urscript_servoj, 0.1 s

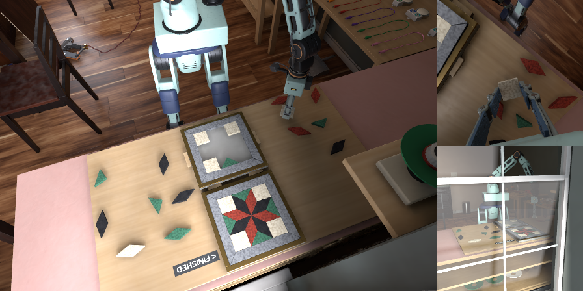R joints -61 47 -19 105 27 32 -39, 369 345 66, 1 0 -100, -89 46 0, 48. Torso joints 386. Base. Camera 960 16 870, -51 5 -86, 16 99 -4
servoj([-1.0568, 0.8125, -0.3341, 1.8411, 0.4641, 0.5560, -0.6729])
rq_move(166)
set_torso([0.386])
set_base([0.000, 0.000, 0.0000])

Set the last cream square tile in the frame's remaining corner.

servoj([-0.9581, 0.7693, -0.3080, 1.8625, 0.4109, 0.5663, -0.8186])
rq_move(181)
